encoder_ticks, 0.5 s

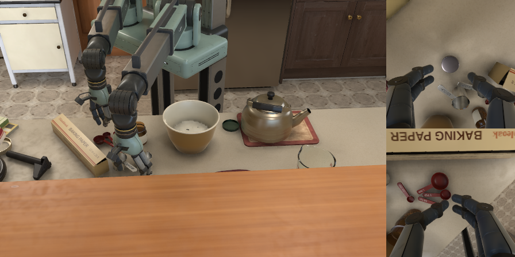R joints -41 91 205 0 -91 138, 519 240 64, 0 -1 -100, -11 -99 1, 5, tips 0 -12 145, 12 10 147, -12 10 147. L joints 31 92 264 0 -92 70, 640 520 84, 1 0 -100, 19 -98 0, 64, tips 0 41 145, 12 -40 147, -12 -40 147. Torso joints 693. Camera 1155 1197 895, -60 -51 -61, -65 76 1
1578,3078,205,2043,1012,3616,5,0,-12,145,12,10,147,-12,10,147,2397,3097,264,2049,1003,2846,64,0,41,145,12,-40,147,-12,-40,147,693

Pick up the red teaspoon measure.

1579,3065,205,2044,1027,3615,5,0,-12,146,12,10,147,-12,10,147,2397,3100,265,2049,999,2846,65,0,41,145,12,-40,147,-12,-40,147,693
